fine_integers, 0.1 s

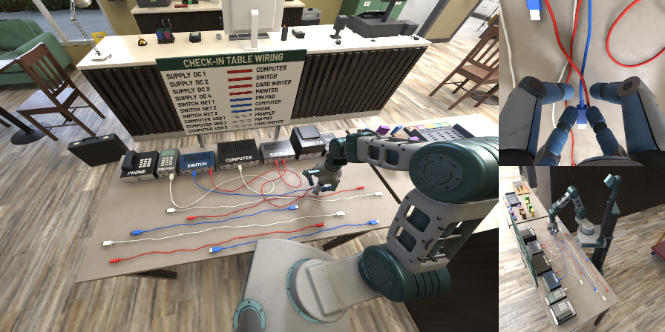R 451 -15 58, 1 -1 -100, 94 -33 2, 29, tips 0 -28 157, 28 0 158, 0 21 159, -21 0 159. Base. Head 16 54. Camera 10 183 721, 57 16 -81, 28 -96 0
45107,-1544,5791,25457,18090,68,2949,0,-2752,15725,2799,0,15771,0,2097,15909,-2080,0,15930,0,0,0,2786,9413

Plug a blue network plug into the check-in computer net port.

44749,-371,9044,24489,19434,-56,1456,0,-2730,15727,2788,0,15775,0,867,15391,-942,0,15419,8,0,-4,2781,9413
